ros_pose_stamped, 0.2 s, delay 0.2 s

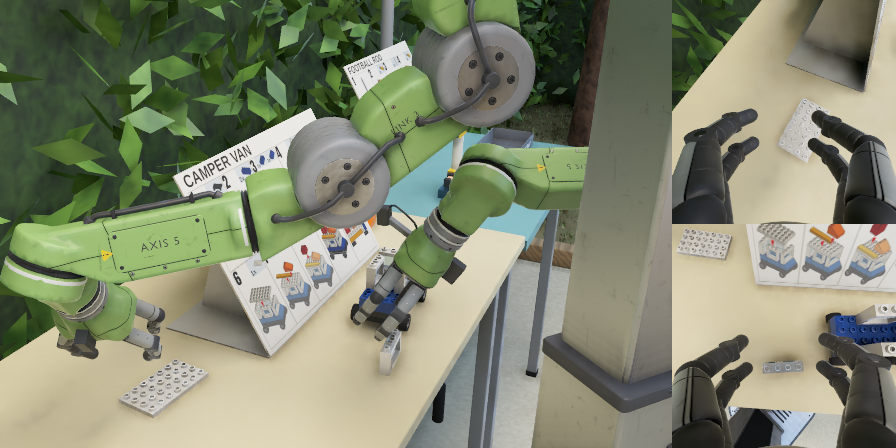R 259 144 90, 38 36 -85, 69 -72 1, 78, tips 18 -47 147, 18 47 147, -18 47 147, -18 -47 147. L 321 500 95, 56 -31 -77, -48 -88 1, 60, tips 18 38 147, 18 -38 147, -18 -38 147, -18 38 147. Base. Camera -550 600 629, 83 -39 -40, -42 -91 0
right_pose: {position: {x: 0.2589, y: 0.1441, z: 0.0897}, orientation: {x: -0.891, y: -0.362, z: -0.255, w: 0.098}}
right_gripper: {position: 0.0778}
right_thumb: {thumb_x: 0.0184, thumb_y: -0.0471, thumb_z: 0.1466}
right_index: {index_x: 0.0184, index_y: 0.0467, index_z: 0.1468}
right_middle: {middle_x: -0.0184, middle_y: 0.0469, middle_z: 0.1469}
right_ring: {ring_x: -0.0184, ring_y: -0.0470, ring_z: 0.1465}
left_pose: {position: {x: 0.3212, y: 0.5000, z: 0.0953}, orientation: {x: 0.913, y: -0.230, z: 0.326, w: 0.085}}
left_gripper: {position: 0.0597}
left_thumb: {thumb_x: 0.0184, thumb_y: 0.0380, thumb_z: 0.1467}
left_index: {index_x: 0.0184, index_y: -0.0377, index_z: 0.1468}
left_middle: {middle_x: -0.0184, middle_y: -0.0378, middle_z: 0.1466}
left_ring: {ring_x: -0.0184, ring_y: 0.0376, ring_z: 0.1465}
base: {forward: 0.0000, left: 0.0000, turn_left: 0.000}

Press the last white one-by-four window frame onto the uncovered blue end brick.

right_pose: {position: {x: 0.2588, y: 0.1448, z: 0.0786}, orientation: {x: -0.888, y: -0.368, z: -0.254, w: 0.106}}
right_gripper: {position: 0.0777}
right_thumb: {thumb_x: 0.0184, thumb_y: -0.0473, thumb_z: 0.1467}
right_index: {index_x: 0.0184, index_y: 0.0470, index_z: 0.1469}
right_middle: {middle_x: -0.0184, middle_y: 0.0472, middle_z: 0.1469}
right_ring: {ring_x: -0.0184, ring_y: -0.0472, ring_z: 0.1465}
left_pose: {position: {x: 0.3214, y: 0.5003, z: 0.0951}, orientation: {x: 0.913, y: -0.230, z: 0.327, w: 0.085}}
left_gripper: {position: 0.0604}
left_thumb: {thumb_x: 0.0184, thumb_y: 0.0383, thumb_z: 0.1467}
left_index: {index_x: 0.0184, index_y: -0.0385, index_z: 0.1467}
left_middle: {middle_x: -0.0184, middle_y: -0.0373, middle_z: 0.1465}
left_ring: {ring_x: -0.0184, ring_y: 0.0371, ring_z: 0.1467}
base: {forward: -0.0001, left: 0.0000, turn_left: 0.000}
